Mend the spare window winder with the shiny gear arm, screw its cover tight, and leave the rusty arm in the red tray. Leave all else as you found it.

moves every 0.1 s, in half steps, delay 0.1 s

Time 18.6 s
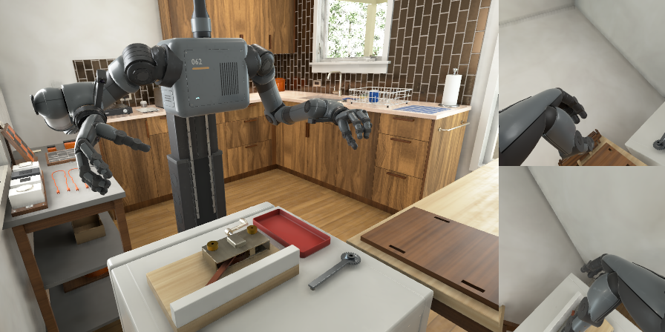C519 R434543392583552480464521409096t517487622i529606624m506607625r482607621e352535494 L575555467514566426485575564036t517479624i526427625m506427624r487460567e527556596

Le502498502
L500500500500500500500
L500500500
hold
hold
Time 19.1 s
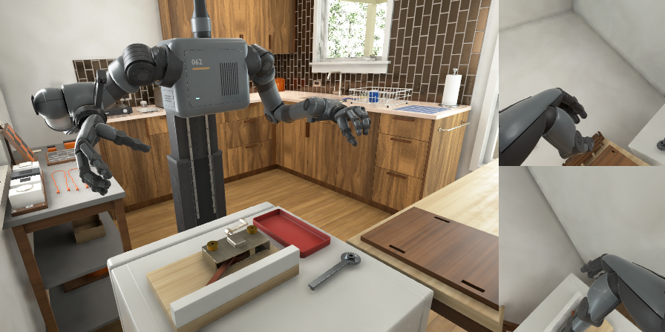C519 R434543392583552480464521409096t517487622i529606624m506607625r482607621e352535494 L575553468515565425487576563036t517479624i526427625m506427624r487460567e527555598

Rr501492501
Rr503463497
Rr505437472
Rr504444451
Rr502470454
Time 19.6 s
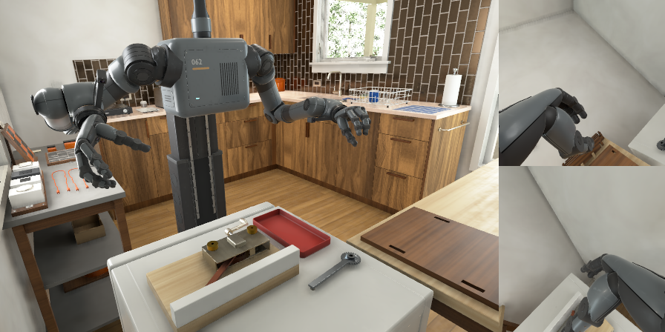C519 R434543392583552480464521409096t517487622i529606624m506607625r486556609e352535494 L576554468515565425487576563036t517479624i526427625m506427624r487460567e527555598

Rr500493473
Rr500498491
Rr500500494
hold
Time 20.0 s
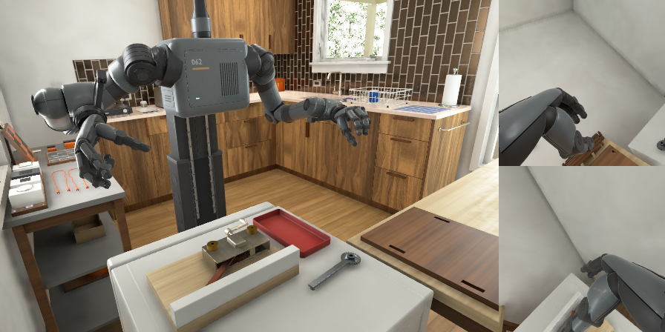C519 R434543392583552480464521409096t517487622i529606624m506607625r487540571e352535494 L576554468515565425487576563036t517479624i526427625m506427624r487460567e527555598

R504500501501502496500
R508498502504504489500e502502500
R513496505510504482500
R519496506514508474500e502502500
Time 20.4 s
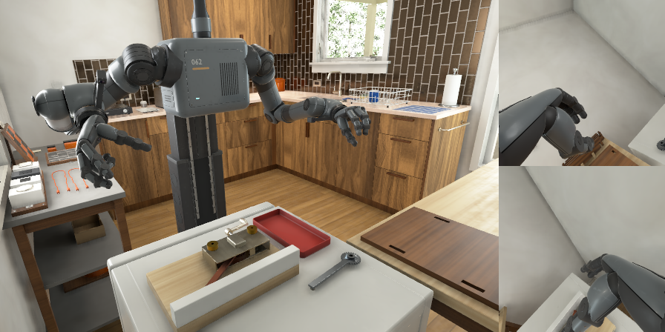C519 R435543392584549479464523410096t517487622i529606624m506607625r487540567e353536494 L575554468515565425487576563036t517479624i526427625m506427624r487460567e527555598

R525494505517510467500e500500500
R529492506521512459500e502502500
R529490508526514454500e504506501
R531490509531516447500e504508503
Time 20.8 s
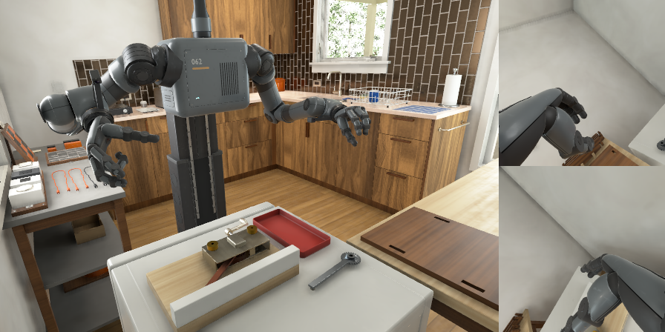C519 R441540394594527477467547418096t517487622i529606623m506607625r487540567e353537494 L576553468515565425487576563036t517479624i526427625m506427624r487460567e527555598

R531488509537518440500e504508503
R531488509542520437500e504506503
R529490508549522433500e505508503
R527492508554522428500e507510504
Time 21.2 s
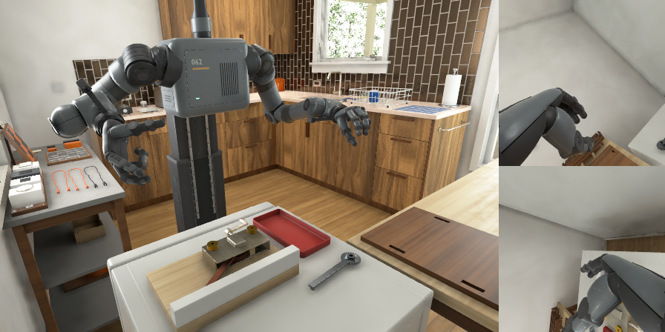C519 R447537395595496468482575436096t517487622i529606623m506607625r487540567e354538495 L575554468515565425487576563036t517479624i526427625m506427624r487460567e527555598

R523496505559522424500e505510503
R522500505563522423500e506508501
R519504506569522423500e507508504
R517508506574520421500e507510504
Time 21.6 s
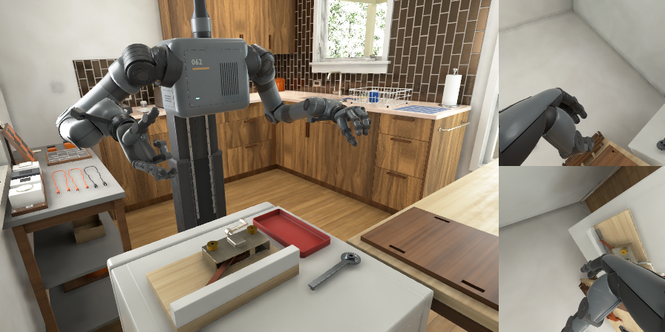C519 R451535395575465444524593474096t517487622i529606623m506607625r487540567e355540495 L576554468515565425487576563036t517479624i526427625m506427624r487460567e527555598

R517514508576520420500e507510504
R516520510580520421500e507510504
R516524510580518421500e507510504
R518528512582518421500e507510504
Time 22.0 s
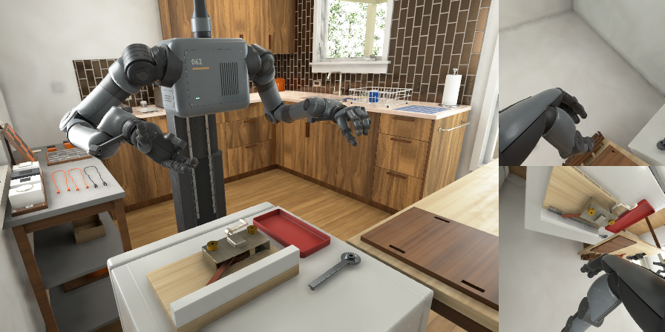C519 R454538395542469415574566512096t517487622i529606623m506607625r487540567e357542496 L576554468515565425487576563036t517479624i526427625m506427624r487460567e527555598

R518530514581516423500e507510504
R521530519581516425500e507510506
R521532519578514429500e507510506
R521530519576514430500
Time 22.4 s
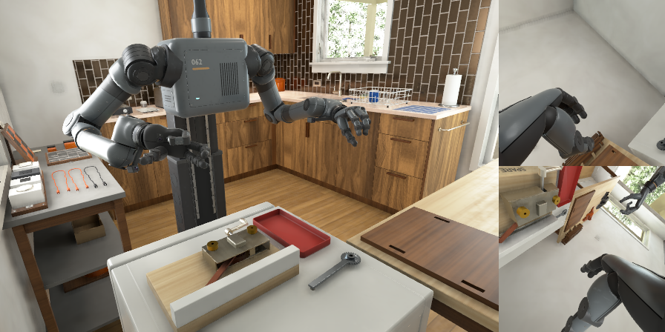C519 R457546398521507403598501521096t517487622i529606623m506607625r487540567e359544497 L576554468515565425487576563036t517479624i526427625m506427624r487460567e527555598

R521530519571514435500
R520526521566514440500e509510506
R518522520563512444500e504504503
R517520518556510448500e504502501 L500500500
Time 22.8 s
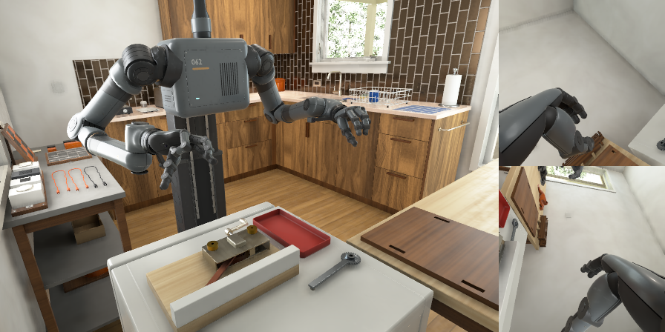C519 R462555403526549417582443492096t517487622i529606623m506607625r487540567e360546498 L576554468515565425487576563036t517479624i526427625m506427624r487460567e527555598

R515520515551512453500e505506503
R513516515545510460500e505506503
R512512513540508465500e504504503
R508512510532508472500e502502500
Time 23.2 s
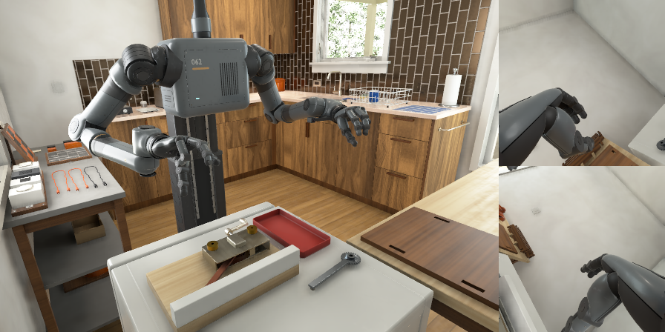C519 R465559407538563433560428466096t517487622i529606623m506607625r487540567e361547498 L575554468515565425487576563036t517479624i526427625m506427624r487460567e527555598

R507510508525506479500e502502500
R505506505517504485500e502500500
R502502502510502492500
R500502502503502496500
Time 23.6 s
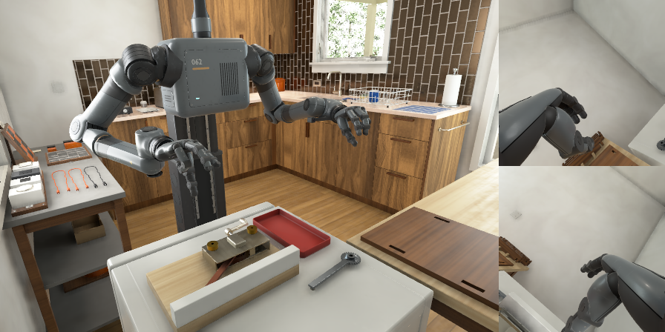C519 R467561409547568444545427449096t517487622i529606623m506607625r487540567e362547499 L576553468515564425487576563036t517479624i526427625m506427624r487460567e527555598

hold
hold
hold
R506502501504500503500t500502501i500498501m500498500
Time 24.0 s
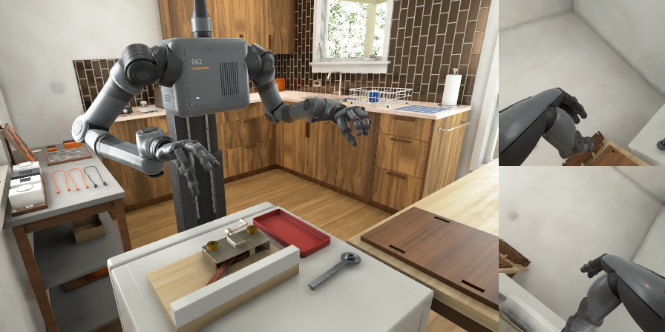C519 R467561409547568444543427448096t517487622i529606623m506607625r487540567e363548500 L576554468515565425487576563036t517479624i526427625m506427624r487460567e527555598

R512506502507500506500t500507502i499493501m500492500
R521512506514500511500t500511502i499489501m500488500
R529518510519500516500t500510501i499488500m500488500
R536526512524500521500t500512500i499489500m500488500
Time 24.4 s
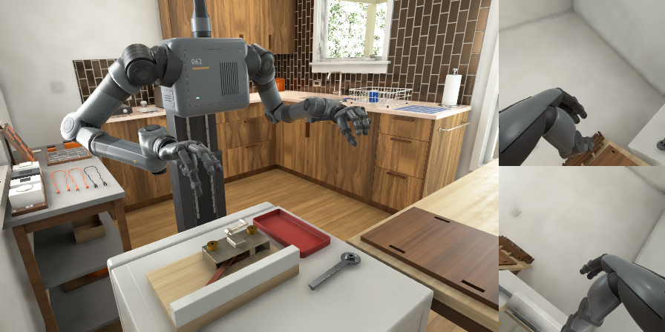C519 R470563410543575450548434442086t517495624i528597625m506598625r487540567e357541483 L575554468515564425487576563036t517479624i526427625m506427624r487460567e527555598

R540532513528502524500t500510500i499488500m500488500
R540534514529502527500t500510500i499487500m500488500
R542532515529500527500t500512500i499488500m500488500
R542532515529500527500t500511500i499489500m500488500
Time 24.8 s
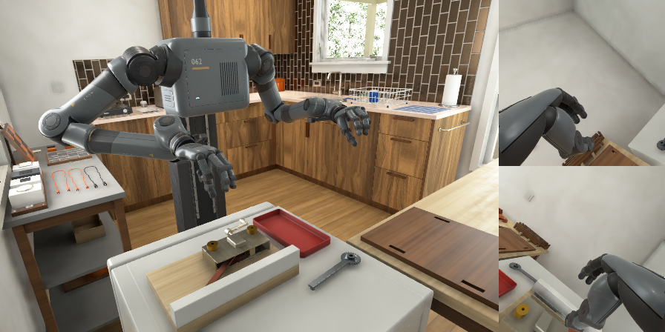C519 R477570413530588464556453432062t517506624i527584625m506585625r487540567e361538466 L576554468515565425487576563036t517479624i526427625m506427624r487460567e527555598

R542534513530500525500t500510500i500495500m500495500
R542534513530500525500t500507500i500496500m500495500
R540534513528502522500t500510498i499493499m500494498r500500499
R534540511525502519500t499500500i500499500m500498500
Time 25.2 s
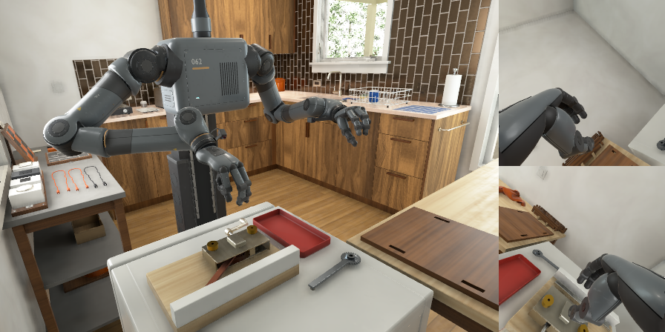C519 R486578417513598485563480425041t517518624i526574625m506575625r487540567e374542451 L576554468515565425487576563036t517479624i526427625m506427624r487460567e527555598

R527542510519500516500t500506499i500496499m500497499
R517542508512500511500t500498501i500503501m500502501
R507538504i500502500r500500501
R502528500502500500500
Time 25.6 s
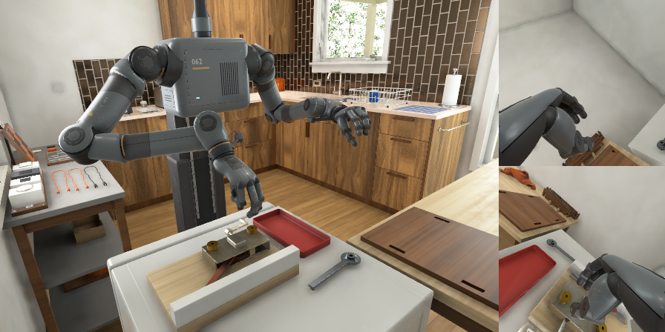C519 R491587420500600499564499423032t517523623i526571624m506572624r487540566e385546446 L576554468515565425487576563036t517479624i526427625m506427624r487460567e527555598

R500520500t500499500
hold
hold
hold
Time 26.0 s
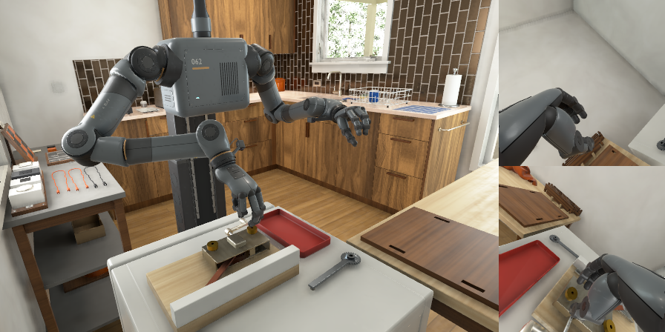C519 R492592420500600500564500423036t517521624i526573624m506573625r487540567e385548447 L576554468515565425487576563036t517479624i526427625m506427624r487460567e527555598

hold
R504506501
R510514502
R514524503
R512530502
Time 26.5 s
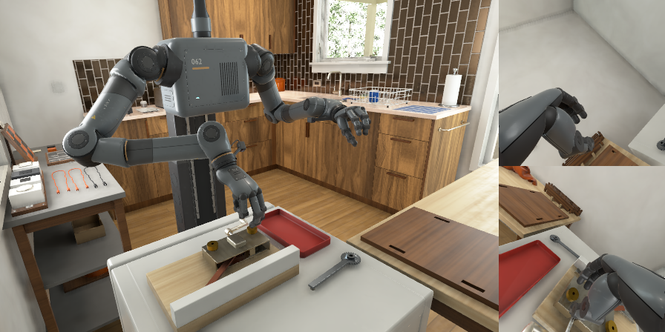C519 R493593420500600500564500423036t517521624i526573624m506573625r487540567e386548447 L575554468515565425487576563036t517479624i526427625m506427624r487460567e527555598

R506528501e504504501
R502520500
R500512500
hold
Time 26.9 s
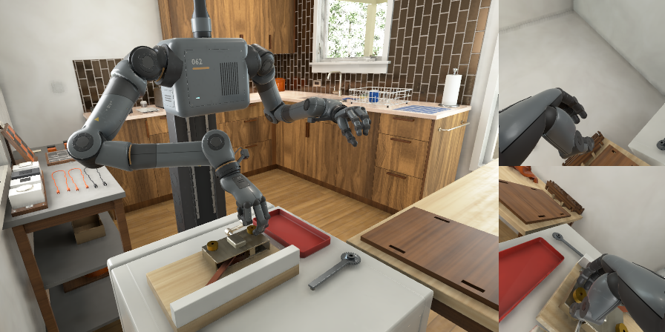C519 R494598421500600500564500423036t517521624i526573624m506573625r487540567e388550448 L576554468515565425487576563036t517479624i526427625m506427624r487460567e527555598

hold
hold
R500500500
R500502500
R500504500
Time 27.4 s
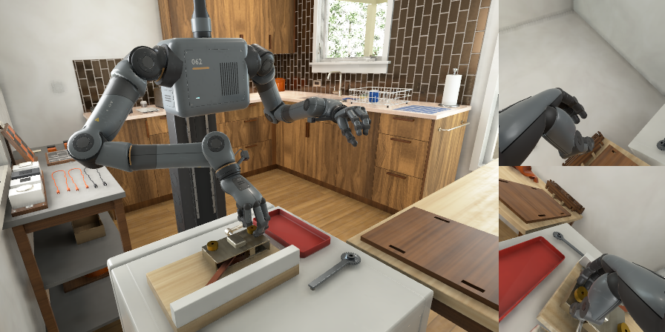C519 R494599421500600500564500423036t517521624i526573624m506573625r487540567e388550448 L576554468515565425487576563036t517479624i526427625m506427624r487460567e527555598

R500504500
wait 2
R500502500
R500504500
R500506502
hold
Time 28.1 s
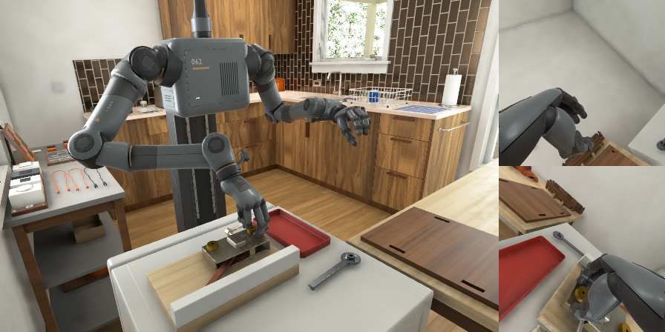C519 R494600421500600500564500423036t517521624i526573624m506573624r487540567e388550448 L576554468515565425487576563036t517479624i526427625m506427624r487460567e527555598

hold
R498504498502496500500t500505500i500495500m500495500
R499500496502494500500i499490500m500490500
R499498496500492500500t500505500
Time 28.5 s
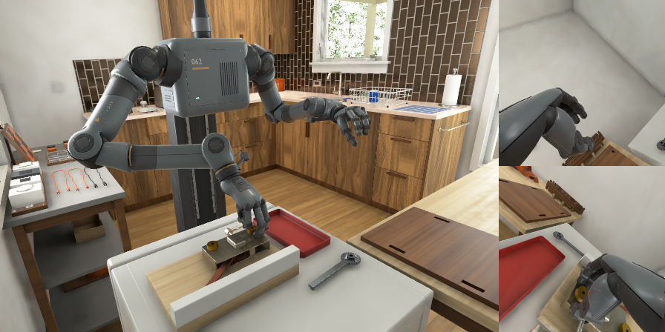C519 R494600420500600500565500424032t517522624i526571624m506571624r487540567e387550448 L576554468515564425487576563036t517479624i526427625m506427624r487460567e527555598

R499496496500492500500t500505500i500496500m500496500
R499496496500492500500t500510498i500497499m500497499r500500499
R498496498500492502500t503530489i499487495m500488494r500500497
R500498500500492500500t503533487i499484495m500485494
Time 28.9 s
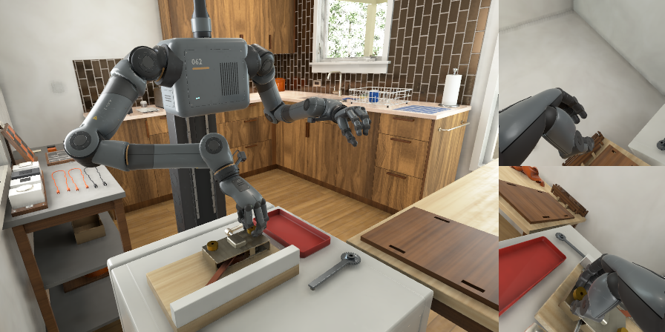C519 R494599420500600500569500427022t517527624i525565624m506565624r487540567e387548447 L576554468515565425487576563036t517479624i526427625m506427624r487460567e527555598

R500498500500486500500i499483494m500486494r500500497
R502496500500454500500t504530487i499483494m500486494r500500497
R502498500498420502500t504531487i499482494r500500497
R500496498498404500500t505532486r500500497
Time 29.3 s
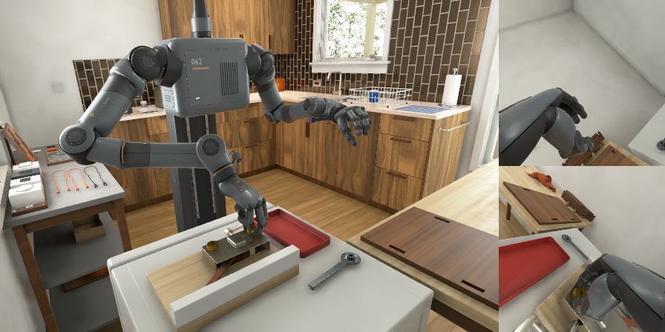C519 R494600420499600500580500440017t516530623i525564624m506562623r487540563e385544444 L576554468515565425487576563036t517479624i526427625m506427624r487460567e527555598

R500496498500404500500t505533485i498481493m500485493r500500497
R501498496500412500500t505530487i499483494m500487494
R501498496500416502500t504525490i499486495m500489495r500501497
R501498496498418502500t503522492i499488496m500491496e549464463
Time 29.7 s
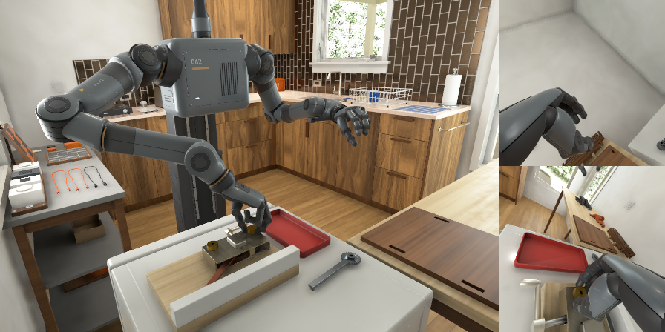C519 R494600419500600500599500514016t517530623i525565624m506562623r487540559e388520427 L575554468515565425487576563036t517479624i526427625m506427624r487460567e527555598

R501498496498414502500t502519494i499489497m500493497
R503500496500408502500t501517495m500494498r500501499
R503500496500402502500t500516495
R503500496500400502500r500501499
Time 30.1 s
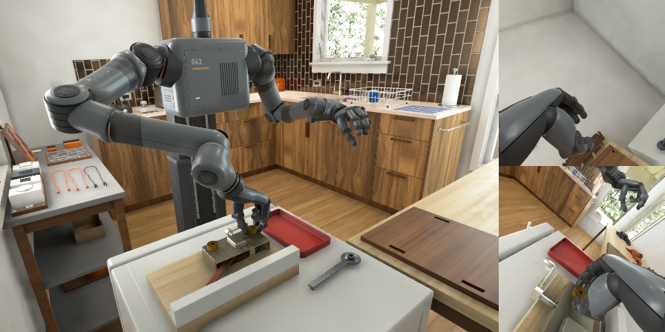C519 R494599419500600500570500572017t518530623i525565625m506562624r487542557e401521422 L575553468515564425487576563036t517479624i526427625m506427624r487460567e527555598

R502502498497400504500t500517494i499487496m500493497r500501499
R502502498497400504500t501521493i499485495m500491496
R502502498497400504500t501524491i499484494m500489495e593500497
R502502498497400504500t502526490i499483494
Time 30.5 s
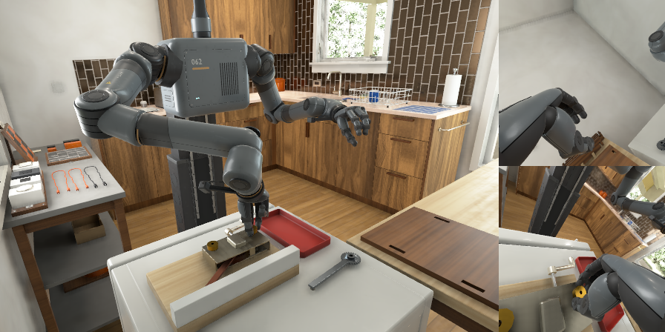C519 R494599419501600500503500600017t518530623i525565624m506562624r486543556e420523420 L575554468515565425487576563036t517479624i526427625m506427624r487460567e527555598

R502502498497398504500t502527489i499483494m500488495
R502502498497414504500t502529488i499482494m500487494e564490505
R502502498497452504500t502528488
Rt502527489m500488495
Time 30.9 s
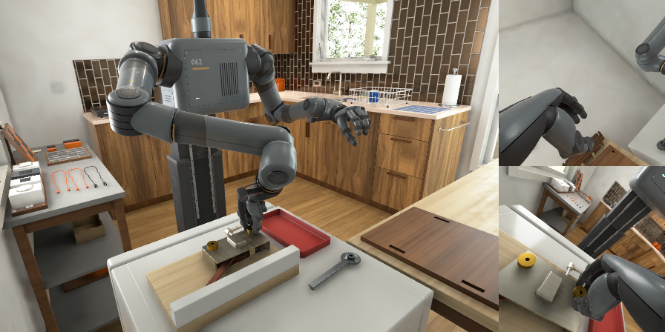C519 R494599419501600501445499584016t517531623i525565624m506562623r486543556e431522421 L575554468515565425487576563036t517479624i526427625m506427624r487460567e527555598

Rt502525490i499483494m500489495
Rt502523491i499484495m500490496
R500502500498498500500t501514495i499490497m500493497
R500502500498494500500t500503500i500498500m500499500
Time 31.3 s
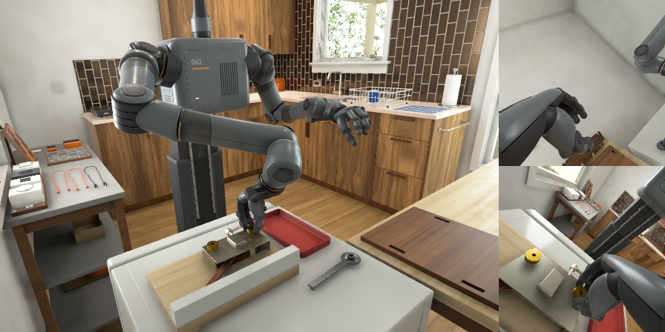C519 R494599419500600501440499580016t517531623i525565624m506562624r486543556e432521421 L575553468515564425487576563036t517479624i526427625m506427624r487460567e527555598

R500502498498492502500t500499500i500501500m500501500
R502500498498492502500t500499500i500502500m500501500
R500498498500512500500t500499500i500502500m500502500
R498498500500556500500t500498500i500502500m500502500
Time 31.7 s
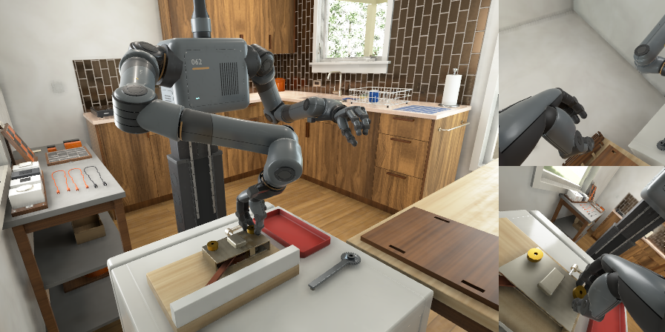C519 R495598419500600500437500578021t517529623i525568625m506564624r486543556e432521421 L576554468515564425487576563036t517479624i526427625m506427624r487460567e527555598

R498498500500596500500t500492500i501507500m500508500r500499503
R496498497502610498500r500499505e417506495
R494498499502612498500i500504500r500500506
R496498499502612498500i500499500r500499505
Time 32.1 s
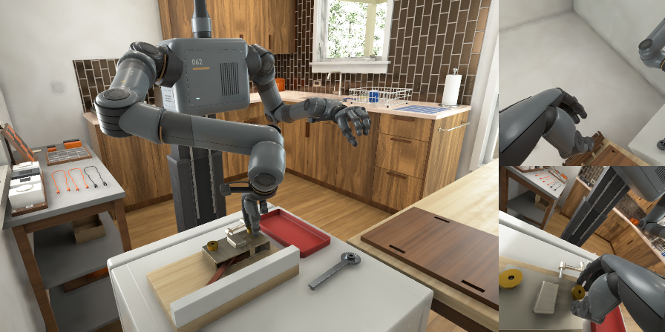C519 R494598419500600499500501600034t517522623i526574625m506572624r487542560e416522420 L576554468515565425487576563036t517479624i526427625m506427624r487460567e527555598

R498498502502614498500i500498500r500499505e398490509
R498498502502614498500i500499500
R498498502503608496500r500499503
R497500504503598496500
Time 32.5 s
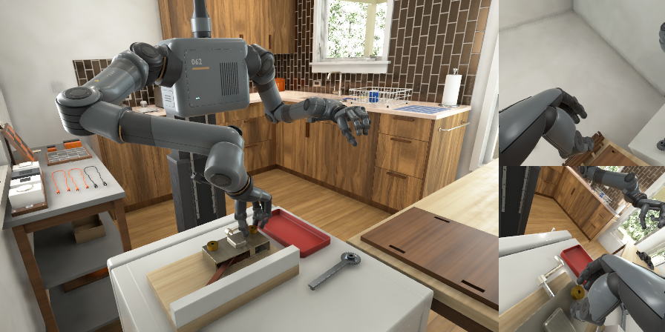C519 R494598419499600499574502567035t517521623i526573625m506573624r487541565e396519423 L576554468515565425487576563036t517479624i526427625m506427624r487460567e527555598

R499500506503590496500e437508528
R500500508503584496500e445552546
R500500508503584496500e453578560
R501500506502588498500e470588565
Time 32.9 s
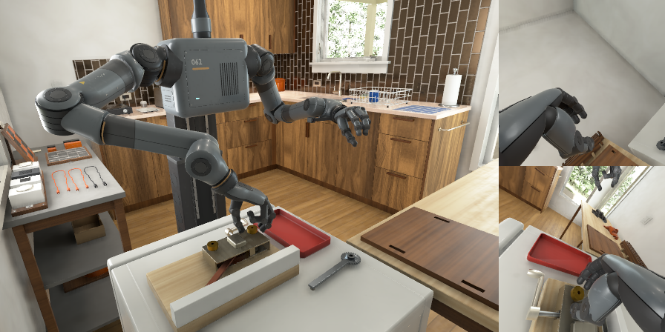C519 R494598419499600500600501507035t517521623i526573625m506573624r487540566e384528432 L576554468515565425487576563036t517479624i526427625m506427624r487460567e527555598

R502500502500598498500
R502502500500610498500
R500502500500614498500e539604576
R500502498500616500500
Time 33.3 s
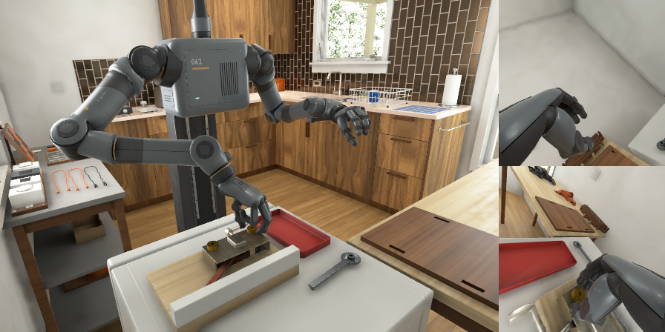C519 R494598420500600501578501437035t517521623i526573625m506573624r487540566e386549447 L575554468515565425487576563036t517479624i526427625m506427624r487460567e527555598

R500504498500614500500
R502504500500614500500e601568554
R502506500500616500500
R502504500500602502500
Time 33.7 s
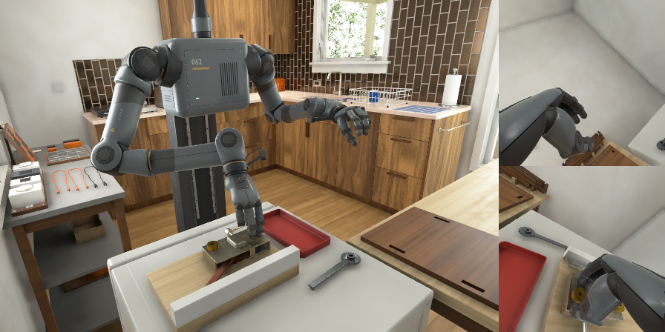C519 R494599419501600501515501401035t517521623i526573625m506573624r487540566e401561457 L575554468515565425487576563036t517479624i526427625m506427624r487460567e527555598

R500502502500562502500
Rm500501501
hold
hold
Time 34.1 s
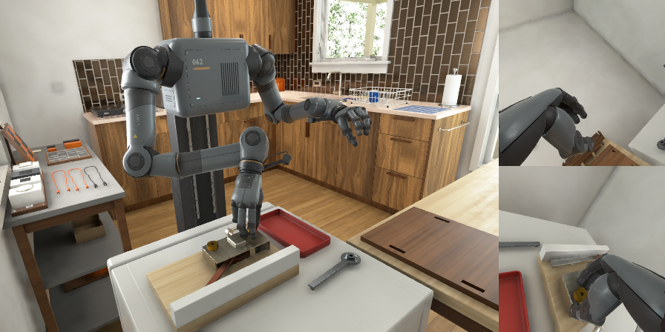C519 R495599420500600500468500405035t517521623i526573625m506572624r487540566e416566463 L576554468515564425487576563036t517479624i526427625m506427624r487460567e527555598

R498502500500498500500t500502500i500497500m500498500
R498502500500494500500t500508501i500495500m500495500
R498502500500492500500t500509501
R496500499500492500500t500504500i500495500m500495500
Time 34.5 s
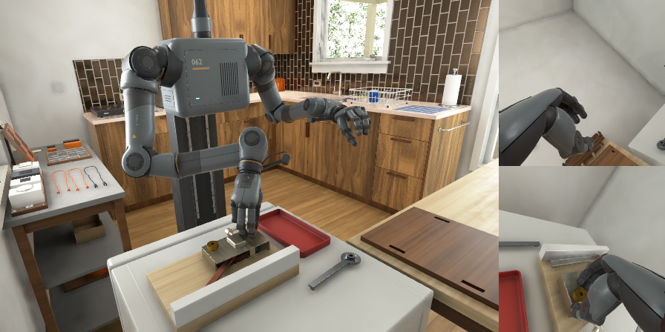C519 R494599420500600500470500405031t517523623i526571625m506570624r487540566e415566463 L576554468515565425487576563036t517479624i526427625m506427624r487460567e527555598

R498500500500492500500t500499500i500495500m500495500
R498500500500492500500t500502499i500497500m500499500
R500500500500492500500t501516496i500495498m500496498r500500499e490494490
R500500500500486500500t504534488i499487495m500488494r500500497
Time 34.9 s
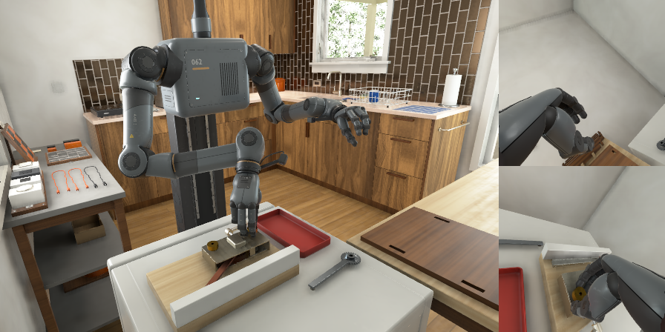C519 R494599420500600500475500403023t516525624i525565625m506564624r487540566e413566462 L576554468515565425487576563036t517479624i526427625m506427624r487460567e527555598

R500498500500452500500t507546477i498480492m500481490
R498498498498414502500t508547473i498477490m500481490r500500497
R498496498498396502500i498476490r500500497e398448450
R498496500498390500500t507541478i498478491m500483492r500500497
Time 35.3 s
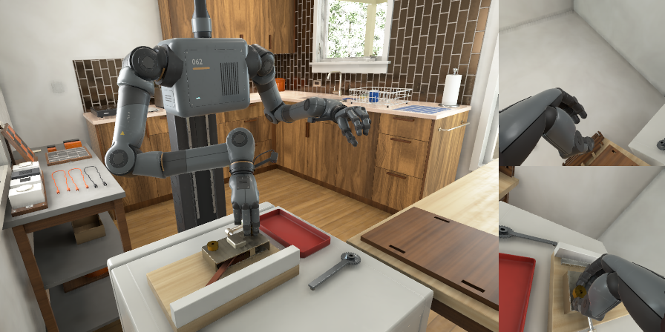C519 R494599420500600500510500400015t516531623i525565624m506562623r487540564e402562458 L576554468515564425487576563036t517479624i526427625m506427624r487460567e527555598

R498494500500392500500t506535482i499482493m500486493r500500497
R500494502500392500500t505529487i499485495m500489495r500500497
R500494502498390500500t504521492i499488497m500492497e456396425
R500494502498392500500t503516494i499490497m500494497r500501497
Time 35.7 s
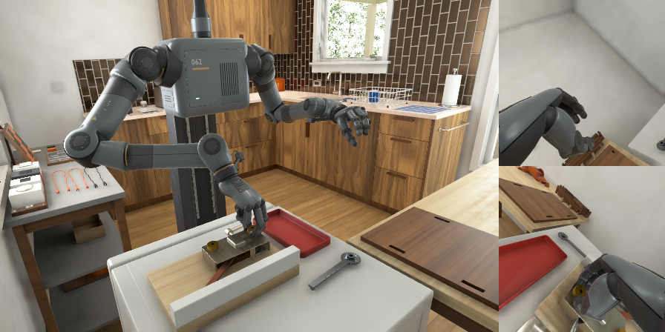C519 R493600419499600500578501437015t516533622i525566624m506563623r487540560e385547446 L576554468515565425487576563036t517479624i526427625m506427624r487460567e527555598

R500494502500402500500t503514496i499491498m500494498
R500496500500412500500t502511497i499492498
R500496498500416500500t502516495i499487496m500492497r500502499e539438451
R498496498500416502500t503522492i499485495m500490496
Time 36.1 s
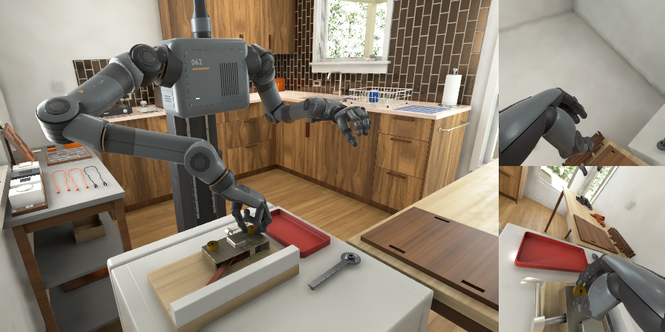C519 R493600419499600499599501515017t517531623i525567625m506563624r487541557e387522428 L576554468515565425487576563036t517479624i526427625m506427624r487460567e527555598

R498498500500414502500t503524490i499484494m500489495
R498498500500406502500t503527489i499483494m500488494
R500498500500396502500i499482494
R500498500498394502500t504530487i498481494m500487494
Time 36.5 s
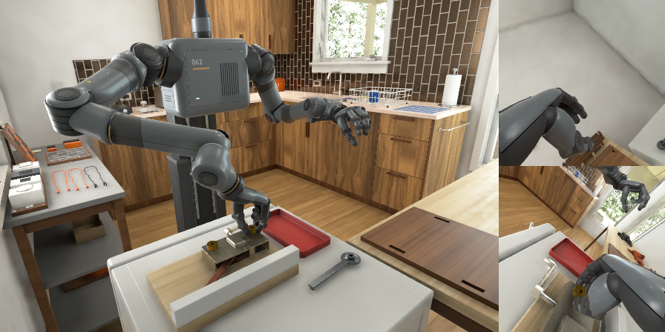C519 R493599419500600500574500567016t517532623i525567624m506563623r486543556e397521424 L576554468515565425487576563036t517479624i526427625m506427624r487460567e527555598

R500498500498392502500
R500498500498392502500t505529487i499482494m500488494
R498500500498392502500t505527489i499483494m500489495e595494495
R498500500497394504500t504525490i499484495m500490495
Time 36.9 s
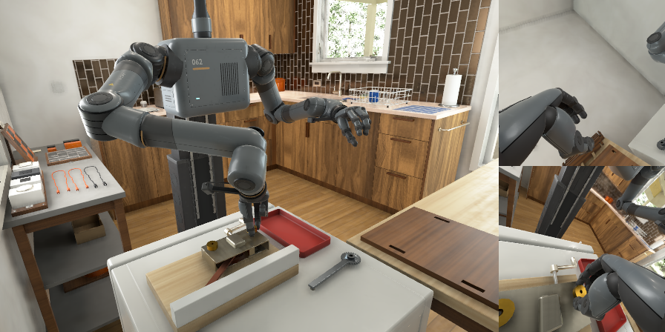C519 R494599419501600500494500600016t516532623i525566624m506562623r486543556e422523421 L576554468515565425487576563036t517479624i526427625m506427624r487460567e527555598

R498500500497400504500t504523491i499485495m500491496
R496500499498438502500t504522492i499486496
R496500499t504521493i499487496m500492497
Rt504520493
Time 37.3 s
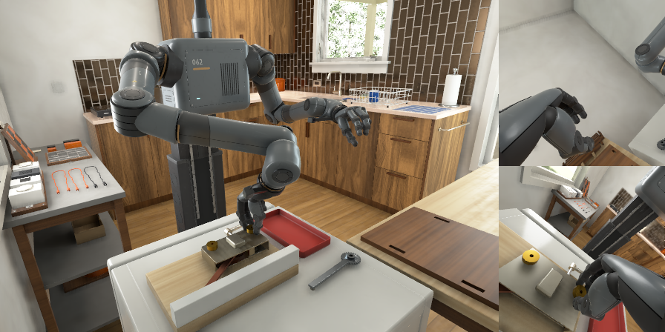C519 R494599419500600500440500580016t516531623i525566624m506562623r486543556e431523421 L576554468515564425487576563036t517479624i526427625m506427624r487460567e527555598

hold
R496500497500500500500t503515495i499491497m500494498
R496500497500498500500t501505499i500497499m500498499
R496500499498494500500t500499500i500501500m500501500
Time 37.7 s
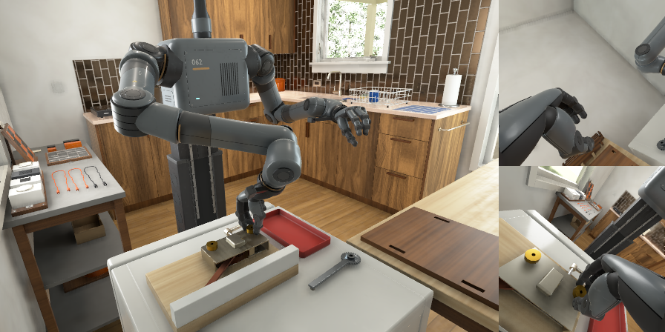C519 R494599419500600500439500580016t516531623i525566624m506563623r486543556e432523422 L576554468515565425487576563036t517479624i526427625m506427624r487460567e527555598

R496498499498494500500t500499500i500501500m500501500
R498496498500502500500t500499500i500502500m500502500
R498496498500544498500t500499500i500502500m500502500
R498496500500588498500t500493500i501506500m500506500r500499502e444500492
